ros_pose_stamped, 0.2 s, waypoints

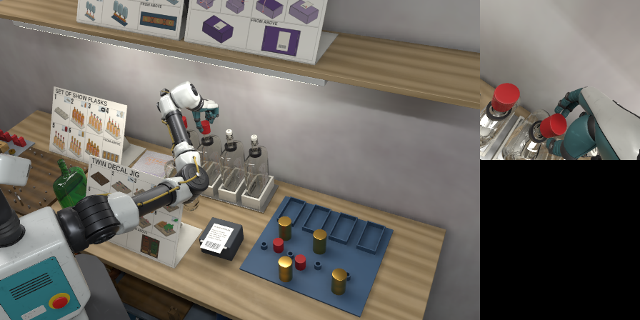R 438 -693 307, -1 0 -100, 53 -85 0, 44, tips 15 17 124, 24 76 125, 6 76 125, -10 41 64, -21 40 57. Base. Camera -881 -136 1328, 68 -35 -65, -52 -85 -8
pose: {position: {x: 0.4384, y: -0.6925, z: 0.3068}, orientation: {x: 0.962, y: 0.275, z: -0.005, w: 0.001}}
gripper: {position: 0.0436}
thumb: {thumb_x: 0.0149, thumb_y: 0.0173, thumb_z: 0.1244}
index: {index_x: 0.0237, index_y: 0.0756, index_z: 0.1251}
middle: {middle_x: 0.0061, middle_y: 0.0762, middle_z: 0.1255}
ring: {ring_x: -0.0096, ring_y: 0.0407, ring_z: 0.0640}
little: {little_x: -0.0212, little_y: 0.0396, little_z: 0.0574}
base: {forward: 0.0000, left: 0.0000, turn_left: 0.000}

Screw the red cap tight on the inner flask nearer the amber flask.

pose: {position: {x: 0.4387, y: -0.6921, z: 0.3090}, orientation: {x: 0.879, y: 0.476, z: -0.001, w: 0.000}}
gripper: {position: 0.0430}
thumb: {thumb_x: 0.0149, thumb_y: 0.0182, thumb_z: 0.1244}
index: {index_x: 0.0237, index_y: 0.0760, index_z: 0.1251}
middle: {middle_x: 0.0061, middle_y: 0.0764, middle_z: 0.1254}
ring: {ring_x: -0.0096, ring_y: 0.0407, ring_z: 0.0649}
little: {little_x: -0.0216, little_y: 0.0397, little_z: 0.0589}
base: {forward: 0.0000, left: 0.0000, turn_left: 0.001}
